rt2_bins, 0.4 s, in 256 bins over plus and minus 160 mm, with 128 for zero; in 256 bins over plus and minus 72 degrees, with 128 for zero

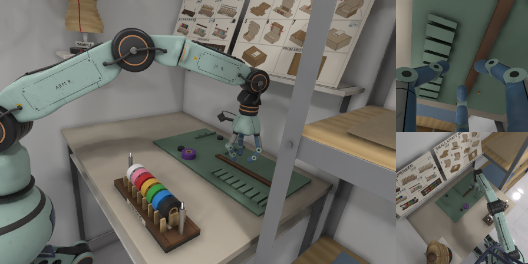R 573 -269 85, 0 -1 -100, 99 -17 0, 43, tips 0 -29 146, 26 15 147, -26 15 146. Base. Camera -11 -727 450, 60 71 -37, 78 -62 8

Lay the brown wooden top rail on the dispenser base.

0 158 127 105 129 128 146 178 128 128 128 128 128 128 128 128 128 128 128 128
